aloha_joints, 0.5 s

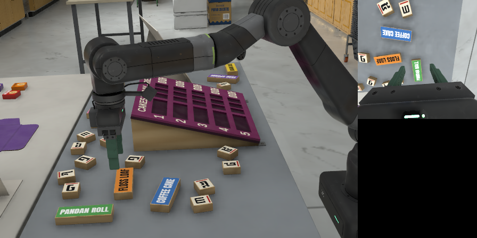R joints -19 51 39 0 90 19, 707 161 963, 0 0 -100, -1 100 0, 66. Torso joints 346. Base. Camera 547 1097 1424, 2 -93 -38, -100 0 -5
[-0.339, 0.889, 0.677, 0.005, 1.578, 0.331, 0.60, 0.346, 0.000, 0.000, 0.000]

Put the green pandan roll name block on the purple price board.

[-0.301, 1.199, 0.311, 0.002, 1.626, 0.270, 0.60, 0.346, 0.000, 0.000, 0.000]
